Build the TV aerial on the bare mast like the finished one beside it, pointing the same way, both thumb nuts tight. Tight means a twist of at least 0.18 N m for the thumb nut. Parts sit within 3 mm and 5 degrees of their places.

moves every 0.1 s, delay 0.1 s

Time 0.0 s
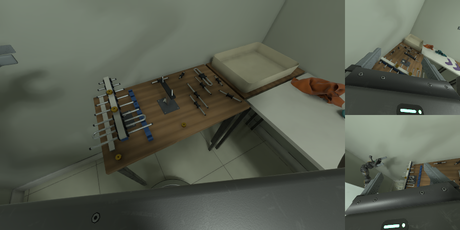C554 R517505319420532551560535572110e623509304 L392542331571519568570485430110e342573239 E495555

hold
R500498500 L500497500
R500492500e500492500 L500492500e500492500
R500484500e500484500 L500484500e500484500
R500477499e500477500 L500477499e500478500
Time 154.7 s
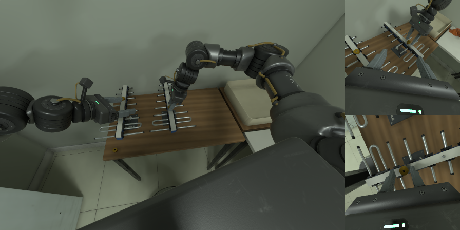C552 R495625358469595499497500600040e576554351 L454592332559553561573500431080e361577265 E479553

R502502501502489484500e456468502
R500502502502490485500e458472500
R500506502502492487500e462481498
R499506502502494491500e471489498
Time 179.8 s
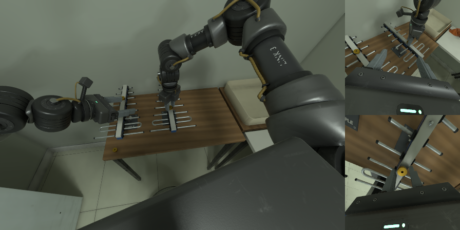C552 R495627359500600500557500582034e547524349 L454591332558553561573500431080e361576266 E479553

R500500500500443500500
R500500500500443500500e502502501
R500500500500443500500
R500500500499444500500e500500500
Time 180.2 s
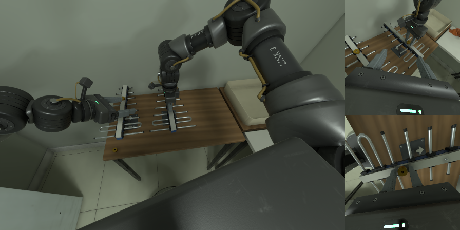C552 R495627359500600500480500598034e547525349 L454591332559553561573500431080e361577266 E479553

R500499500500444500500e500501500
R500500500500443500500
R501500500500444500500
R500500500500444500500
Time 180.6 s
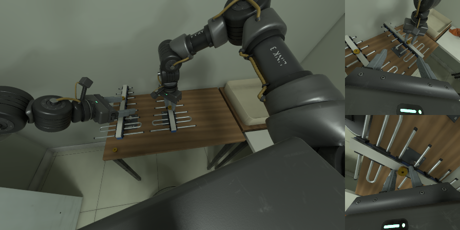C552 R495627359500600500416500555034e547524349 L454591332558553561573500431080e361576266 E479553

R500500499500451500500
R500500499500465500500
R500500500500480500500
R500500500
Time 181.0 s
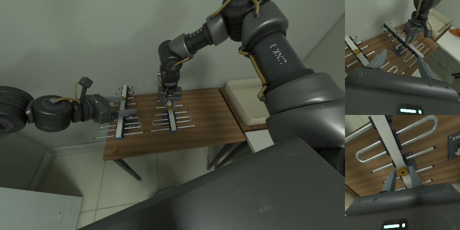C552 R496627359500600500400500498034e545521348 L454591332559553561573500431080e362576266 E479553

R500500500500498500500
hold
R500500500
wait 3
R501501500
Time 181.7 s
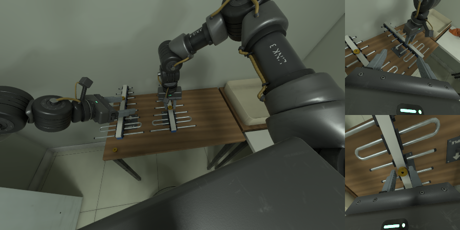C552 R495628359500600500400500494034e545521347 L454591332559553561573500431080e361576266 E479553

hold
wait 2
R500500500500500500485
hold
hold
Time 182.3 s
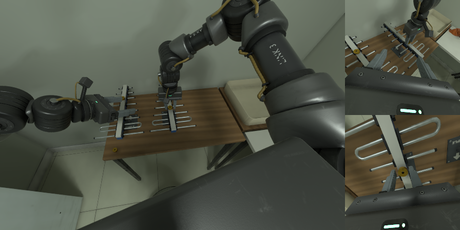C552 R496628359500600500400500494034e545521348 L454591332559553561573500431080e361576266 E479553

hold
hold
hold
R501500500500513500500
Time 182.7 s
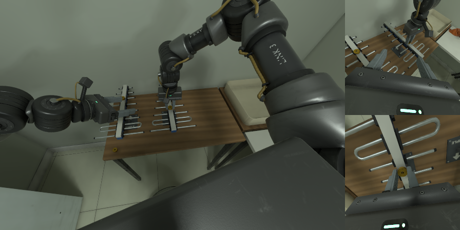C552 R495628359500600500400500494024e545521348 L454591332559553561573500431080e362576266 E479553

R501500500500535500500
R501500500500552500500
R501500500500558500500
R501500500500559500500e504509503
